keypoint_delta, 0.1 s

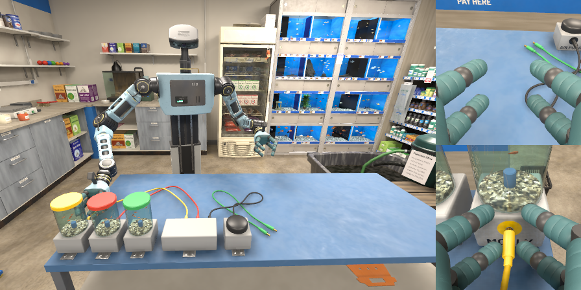R -457 490 581, 6 35 -93, -100 1 -7, 22, tips 19 -19 131, 19 19 131, -19 15 129, -19 -13 128. L 244 368 897, 9 32 -94, -100 0 -10, 36, tips 19 26 131, 19 -26 131, -19 -26 131, -19 26 131. Base. Camera 1411, 0 35 94, 100 -1 0

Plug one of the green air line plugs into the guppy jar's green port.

R502504511500495498491495499t500500500i500501500m500499500r500500500 L500500500495500500504500501i500500500r500500500 B500500500
